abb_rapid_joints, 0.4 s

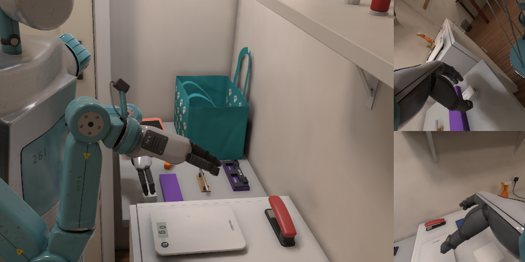R joints 46 2 -20 139 19 -110 73, 470 -46 1097, 24 72 -65, 96 -29 4, 96, tips 15 -12 123, 21 106 124, 4 106 125. L joints -32 20 29 129 68 -70 -75, 268 324 757, 21 4 -98, -53 85 -8, 56, tips 15 -10 124, 24 -79 125, 6 -83 125. Torso joints 269. Base. Camera 618 -782 1530, -16 88 -44, 98 21 7
T_ROB_R: MoveAbsJ [46.1,2.0,-19.6,138.9,18.7,-110.4,73.0], vmax, fine, tool0;
T_ROB_R: g_MoveTo 96.0;
T_ROB_R: Set_thumb [15.0,-12.0,123.1];
T_ROB_R: Set_index [21.2,105.6,124.2];
T_ROB_R: Set_middle [4.1,106.3,125.3];
T_ROB_L: MoveAbsJ [-32.4,20.1,29.2,128.8,68.5,-70.0,-74.6], vmax, fine, tool0;
T_ROB_L: g_MoveTo 55.9;
T_ROB_L: Set_thumb [15.3,-10.1,124.5];
T_ROB_L: Set_index [23.9,-78.7,125.4];
T_ROB_L: Set_middle [5.9,-83.3,125.3];
Set_torso [269.0];
Set_base [0.0,0.0,0.0];

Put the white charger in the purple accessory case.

T_ROB_L: MoveAbsJ [-30.7,20.4,27.2,125.0,68.1,-69.0,-76.0], vmax, fine, tool0;
T_ROB_L: g_MoveTo 42.5;
T_ROB_L: Set_thumb [15.3,-17.8,124.5];
T_ROB_L: Set_index [23.9,-74.5,125.5];
T_ROB_L: Set_middle [6.9,-75.8,125.4];
Set_base [-0.2,0.1,0.0];
